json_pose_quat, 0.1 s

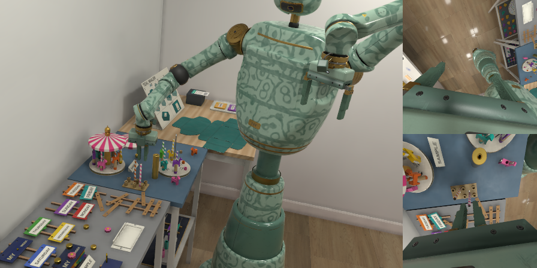R 438 -319 148, -2 -2 -100, -68 74 0, 15. L 300 350 593, 0 0 -100, 0 -100 0, 110. Base. Camera 1250 880 948, -62 -66 -42, -76 65 11
{"right": {"position": [0.438, -0.319, 0.148], "rotation": [0.014, 0.363, -0.932, 0.004], "gripper": 0.015}, "left": {"position": [0.300, 0.350, 0.593], "rotation": [0.001, -1.000, 0.000, 0.000], "gripper": 0.110}, "base": [0.000, 0.000, 0.000]}

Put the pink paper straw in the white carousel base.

{"right": {"position": [0.451, -0.313, 0.144], "rotation": [0.001, 0.369, -0.930, 0.001]}}
